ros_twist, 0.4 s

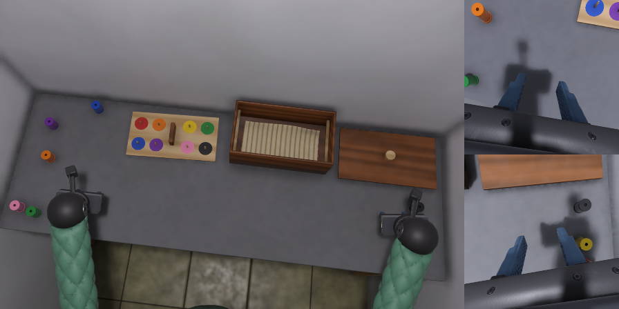R 536 -567 143, 36 -14 -92, -4 -99 14, 48. L 611 299 142, 38 11 -92, -10 -98 -16, 48. Camera 363 -103 1288, 30 -1 -95, -2 -100 1

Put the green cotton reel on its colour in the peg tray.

right_twist: {linear: {x: -0.097, y: -0.094, z: -0.026}, angular: {x: 0.13, y: -0.10, z: -0.57}}
right_gripper: {position: 0.048}
left_twist: {linear: {x: -0.068, y: 0.198, z: -0.025}, angular: {x: -0.17, y: -0.09, z: 0.66}}
left_gripper: {position: 0.048}
